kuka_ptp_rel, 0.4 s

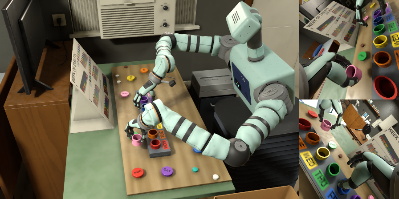R joints 104 42 -69 100 90 -96 98, 578 2 85, 0 0 -100, 97 23 0, 52, tips 12 7 104, 18 71 105, 3 72 105. L joints 78 60 -40 86 108 -84 18, 643 200 76, 0 0 -100, -71 70 0, 31, tips 13 -18 104, 18 -62 105, 3 -61 105. Torso joints 137. Base. Camera 734 1069 871, -13 -81 -57, -99 17 -1

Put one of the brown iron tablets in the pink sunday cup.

R: PTP_REL {A1 -5.51, A2 14.33, A3 3.01, A4 6.72, A5 0.93, A6 3.38, A7 -6.62}
R: GRIP(52.1)
L: PTP_REL {A1 7.42, A2 -5.02, A3 -5.58, A4 5.37, A5 -6.01, A6 -1.89, A7 18.48}
L: GRIP(16.6)
